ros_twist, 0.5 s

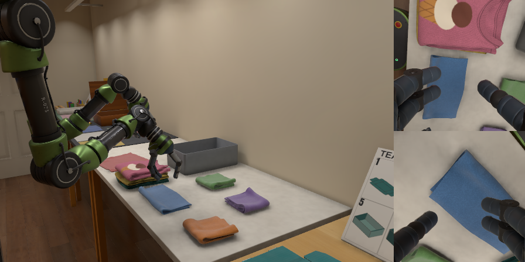R 499 -72 132, 14 0 -99, -76 64 -11, 47, tips 0 -33 146, 12 32 147, -12 32 147. L 503 179 246, 11 0 -99, 98 14 11, 40, tips 0 29 145, 12 -28 147, -12 -28 147. Base. Camera 64 -1133 538, 46 86 -21, 88 -47 -3

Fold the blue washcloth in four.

right_twist: {linear: {x: 0.010, y: 0.059, z: -0.058}, angular: {x: 0.03, y: 0.10, z: -0.59}}
right_gripper: {position: 0.048}
right_thumb: {thumb_x: 0.000, thumb_y: 0.000, thumb_z: 0.000}
right_index: {index_x: 0.000, index_y: 0.000, index_z: 0.000}
right_middle: {middle_x: 0.000, middle_y: 0.000, middle_z: 0.000}
left_twist: {linear: {x: 0.001, y: 0.000, z: 0.000}, angular: {x: 0.00, y: 0.00, z: 0.00}}
left_gripper: {position: 0.039}
left_thumb: {thumb_x: 0.000, thumb_y: 0.000, thumb_z: 0.000}
left_index: {index_x: 0.000, index_y: 0.000, index_z: 0.000}
left_middle: {middle_x: 0.000, middle_y: 0.000, middle_z: 0.000}
cmd_vel: {linear: {x: 0.000, y: 0.000}, angular: {z: 0.000}}
